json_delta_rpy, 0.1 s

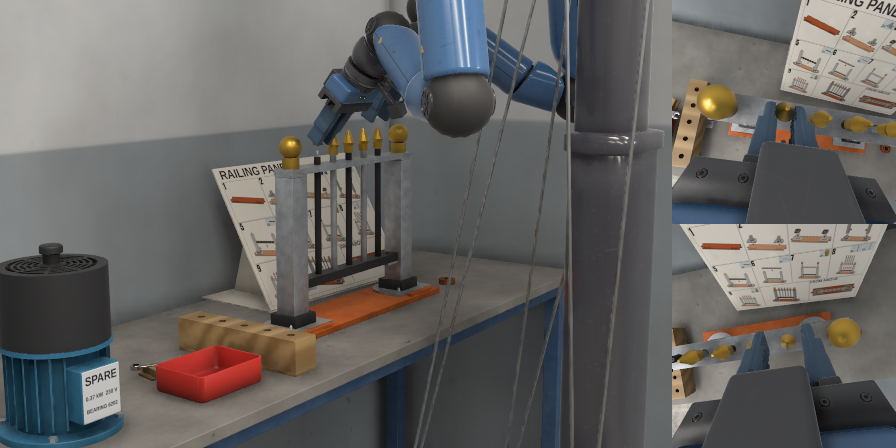R 387 -99 372, 50 0 -87, 0 -100 0, 38. L 375 92 343, 63 0 -77, -1 -100 0, 19. Base. Camera -681 1491 483, 58 -79 -17, -81 -59 -1

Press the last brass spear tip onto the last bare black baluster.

{"left": {"position": {"x": 0.2, "y": -0.1, "z": -4.9}, "grip": 0.00}}
